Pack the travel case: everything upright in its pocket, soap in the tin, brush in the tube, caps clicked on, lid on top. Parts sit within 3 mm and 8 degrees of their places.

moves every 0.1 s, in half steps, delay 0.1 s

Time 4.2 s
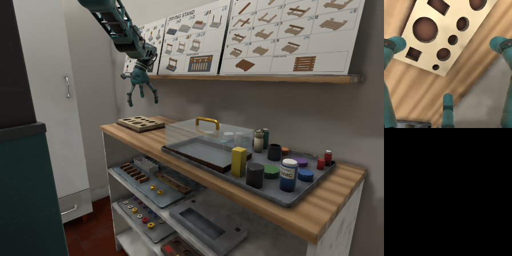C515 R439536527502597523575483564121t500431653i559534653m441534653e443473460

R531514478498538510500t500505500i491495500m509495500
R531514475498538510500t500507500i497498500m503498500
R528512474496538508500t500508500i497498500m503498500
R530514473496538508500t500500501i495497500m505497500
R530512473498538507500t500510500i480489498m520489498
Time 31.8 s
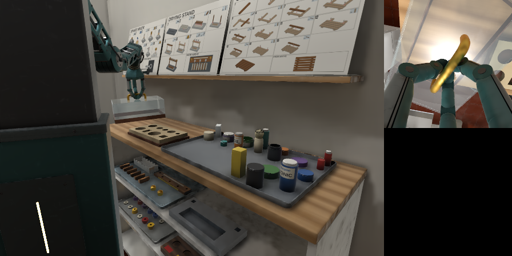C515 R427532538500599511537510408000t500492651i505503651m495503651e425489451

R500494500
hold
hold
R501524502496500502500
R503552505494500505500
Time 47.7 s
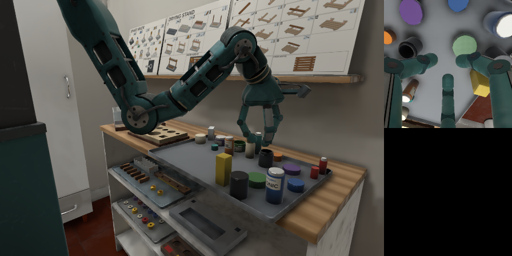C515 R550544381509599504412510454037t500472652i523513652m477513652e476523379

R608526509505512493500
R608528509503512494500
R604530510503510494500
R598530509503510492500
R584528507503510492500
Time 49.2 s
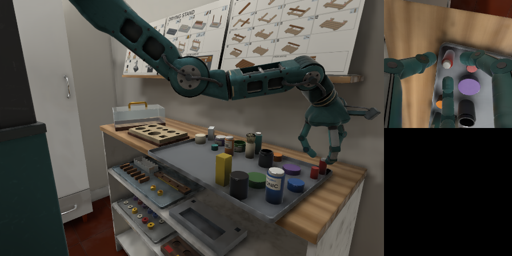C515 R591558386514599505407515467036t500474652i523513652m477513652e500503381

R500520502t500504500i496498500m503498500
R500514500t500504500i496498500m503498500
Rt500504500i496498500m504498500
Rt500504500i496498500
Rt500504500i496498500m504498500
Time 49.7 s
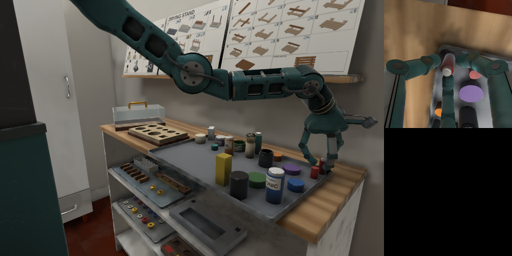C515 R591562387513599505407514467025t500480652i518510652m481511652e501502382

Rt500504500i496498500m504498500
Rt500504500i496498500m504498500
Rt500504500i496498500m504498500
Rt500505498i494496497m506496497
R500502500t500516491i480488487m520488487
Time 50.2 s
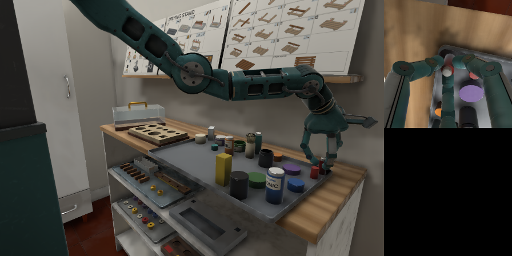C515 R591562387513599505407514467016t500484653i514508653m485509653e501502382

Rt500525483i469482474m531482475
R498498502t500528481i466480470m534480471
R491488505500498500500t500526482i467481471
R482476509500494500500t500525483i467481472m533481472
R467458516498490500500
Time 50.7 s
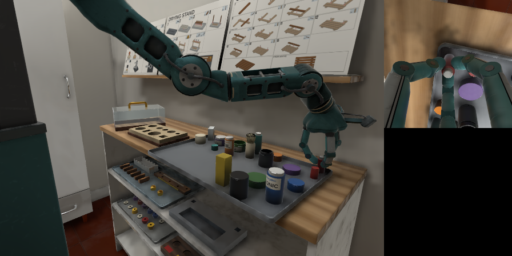C515 R589560388513599505407514465012t500487651i512507651m487508651e499504382

R451446524498488500500
R436438531500484502500
R422440537500480502500
R415450542500478502500
R410460547499478504500
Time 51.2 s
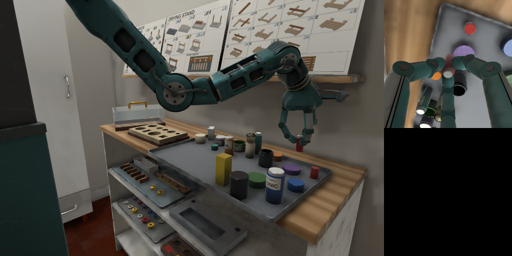C515 R572546396513599506413514452012t500487651i512507651m487508651e488515384

R405470552497476504500
R404478558497476504500
R404484562497474504500
R405488566499474506500
R407494569499474504500
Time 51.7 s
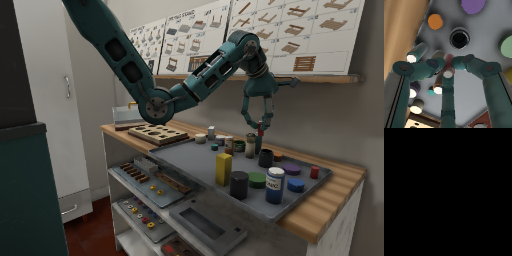C515 R548540411510599506426511434012t500487651i512507651m487508651e475523389

R408500573499474504500
R409506575499474504500
R411508576499474504500
R413512578500474502500
R417514579500474502500
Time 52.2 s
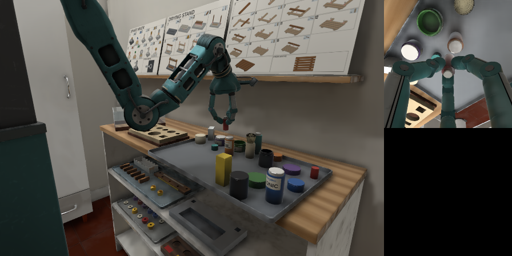C515 R524541430507600507443509419012t500487651i512507651m487508651e463528395

R419518581500474502500
R421520581502474502500
R421524581502474502500
R423524582502476502500t500525484i466482471m534482472
R423526582502476502500
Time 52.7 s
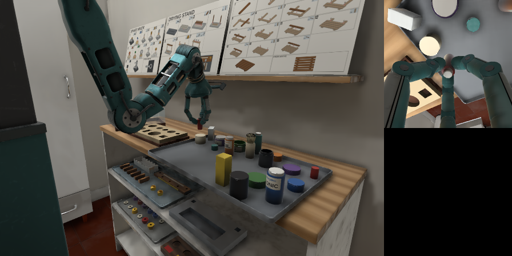C515 R503546451504600507462509408012t500487651i512507651m487508651e453530399

R425526582502476502500
R427526579502476502500
R435526572502478500500i466482471m534482472
R449520556502482500500i466482471m534482472
R464514540502488500500i466482471m534482472
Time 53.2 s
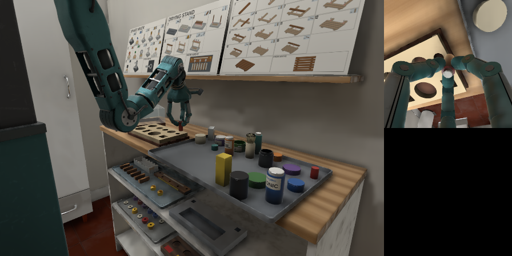C515 R486553470502600508481508402012t500487651i512507651m487508651e448530402

R482506521502494502500i466482471m534482472
Ri466482471m534482472
Rt500524485i466482471m534482472
Ri466482471m534482472
R500500500i466482471m534482472
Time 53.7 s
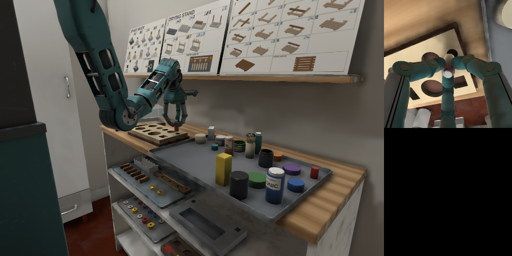C515 R484554473501600509484509402012t500487651i512507651m487508651e447530403

R502500498i466482471m534482472
R504500499498500498500i466482471m534482472
R507502497i466482471m534482472
R504506499i466482471m534482472
R504514499i466482471m534482472
R502520498i466482471m534482472
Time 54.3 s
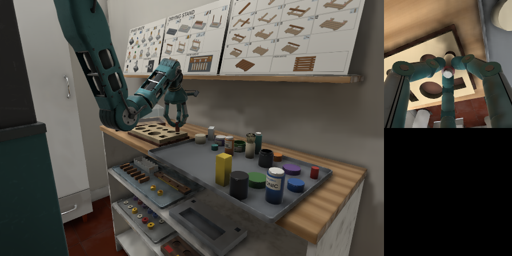C515 R485555472502600508484508402012t500487651i512507651m487508651e447530403

R500520498i466482471m534482472
R498518500i466482471m534482472
R500518502i466483471m534482472
R500518500i466483471m534482472
Ri466483471m534482472
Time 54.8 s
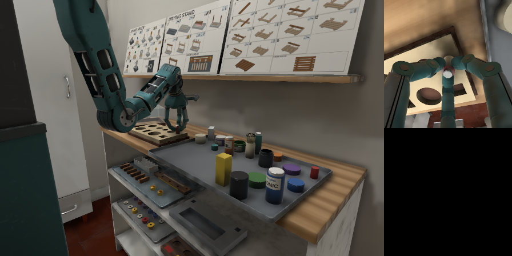C515 R485560472502600508484508402012t500487651i512507651m487508651e446531401

R500504500i466483471m534482472
Ri466483471m534482472
Ri466483471m534482472
R500502500498500500500t500519489i472486480m528486480
Rt500507497i490495495m510495495
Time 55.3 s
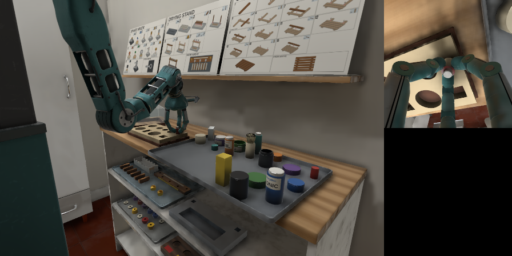C515 R485560472502600508484508402012t500487651i512507651m487508651e446531401

Rt500499500i501500500m500500501
Rt500499500m499500500
R500502500t500499500i501501500m499501500
Rt500498499i501501499m498501499
Rt500494500i505503500m495503500
Rt500486500i512507500m489507500
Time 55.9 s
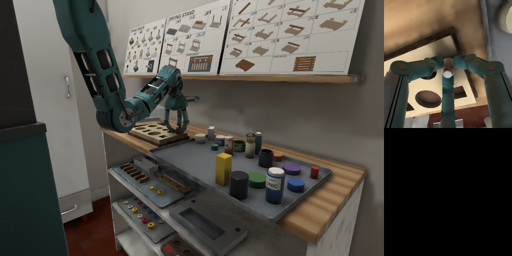C515 R485561472502600507484508402019t500483651i515509651m484509652e446531401

Rt500482501i516509501m485508501
Rt500481501i517510501m484509501
Rt500485501i514508501m487508501
hold
hold
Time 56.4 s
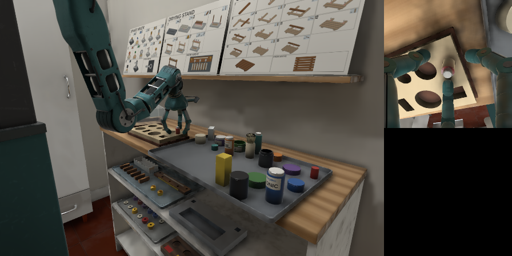C515 R485561472502600507484508402065t500459652i535520653m465520653e446531401

hold
Rt500499500
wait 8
R500494500
R502488498
R512484488502504500500
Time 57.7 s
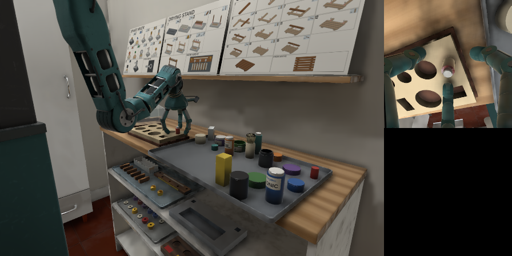C515 R485559472502600507484508402071t500456652i538522653m462522653e446531401

R527484476504508499500
R546478459507512497500
R562470448509518497500
R572466440509522497500
R576466436511522498500
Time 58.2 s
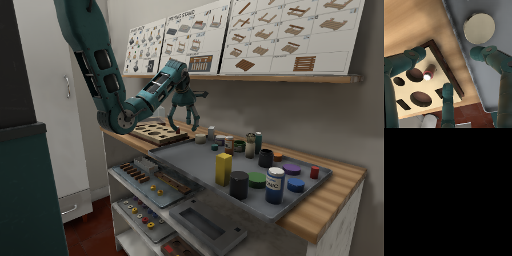C515 R498553462505599513472514405071t500456652i538522653m462522653e448531398

R581466435511522498500
R581468435511524498500
R583470435511524498500
R584470436511524498500
R584474438513524498500
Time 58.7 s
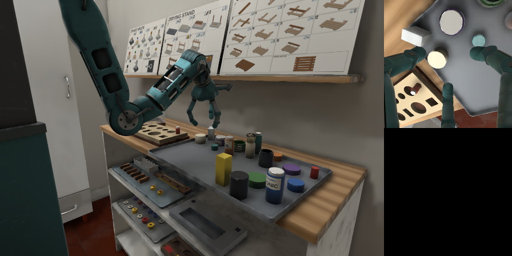C515 R519544445510597522453524415071t500456652i538522653m462522653e455530394

R586480440514524499500
R588488440514524500500
R589494443514522500500
R588504453512520502500
R584514464510518502500
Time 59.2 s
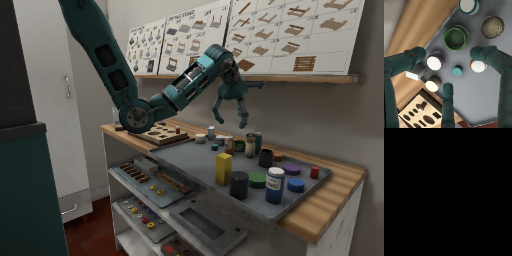C515 R542542431514594532437534430071t500456652i538522653m462522653e466527390

R573520476508514501500
R562522485506510501500
R546518494502506500500
R533514498500504500500
R516506501
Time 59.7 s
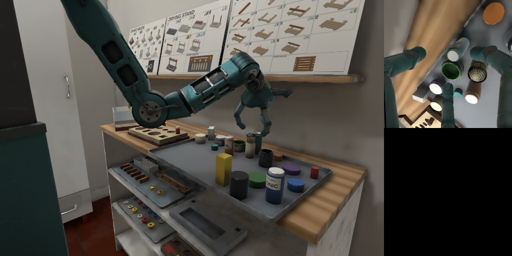C515 R556546427515592535431535437071t500456652i538522653m462522653e474523389

R504502499
R500500500
hold
Rt500503500i497498500m503498500
R500506502492500501500t500508500i492496500m508496500
R500514502484502501500t500512500i489494500m511494500
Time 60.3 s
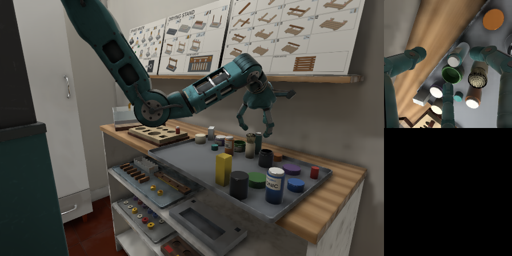C515 R557547427516593533431534436065t500459653i535520653m465520653e475523389

R499518504480502500500t500512500i489494500m511494500
R497518504480500500500t500512500i489494500m511493500
R498520502482500501500t500512500i489494500m511493500
R500524500484500501500t500512500i489493500m512493500
R500522500t500504499i494497498m506497498
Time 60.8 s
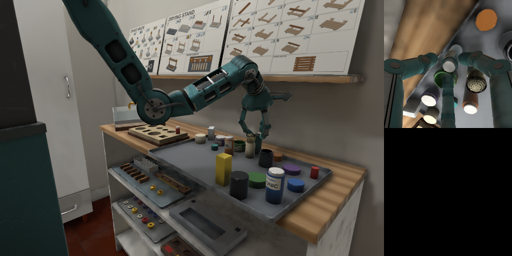C515 R557553427515597517430522432027t500479653i519511653m481511653e475523393

R500516500496500501500t500513494i483490491m518490491
R498512500t500522488i473484481m527484481
Rt500528484i467481475m533481475
R500506500500500500500t500528483i466480474m534480473
R500506500
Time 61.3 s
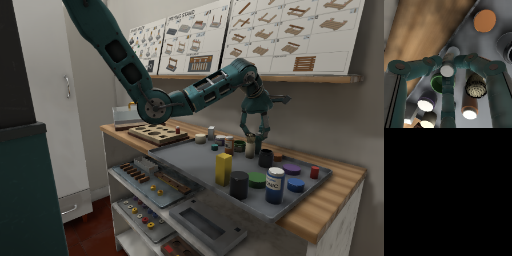C515 R557554427515598515430521432019t500482651i516509651m485509651e475523393

hold
R498504500
R498496498504504499500
R499486496511506496500
R493470493515508495500
R483460495517508495500
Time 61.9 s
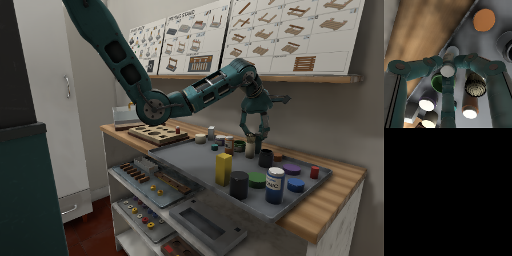C515 R557553427517597519429525435019t500483650i516509651m485509651e473524392

R465456504515504497500
R446456519511500498500
R429460534502492500500
R417464546496486501500
R411470553491480503500
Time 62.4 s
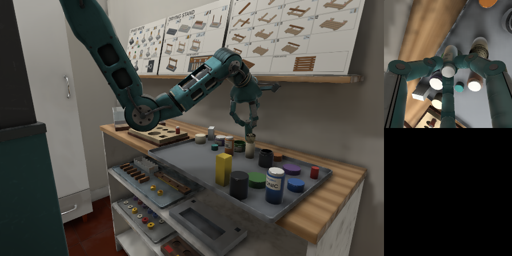C515 R544542431519594527430532437019t500483650i516509651m485509651e465527392

R411476557489478502500
R412478562489476502500
R412482562489474504500
R412484564491474505500
R413486566491472503500
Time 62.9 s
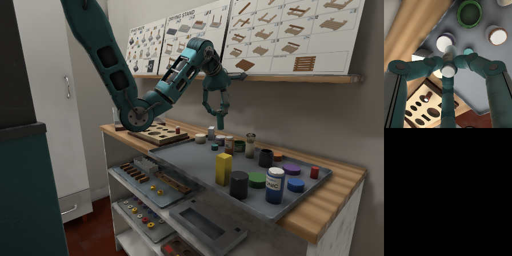C515 R521536446513597521444525421019t500483650i516509651m485509651e460528398

R415488568491472503500
R415490568493472503500t500525485i465481473m535481472
R415494568495472503500
R414496570495472503500
R416500571496472501500
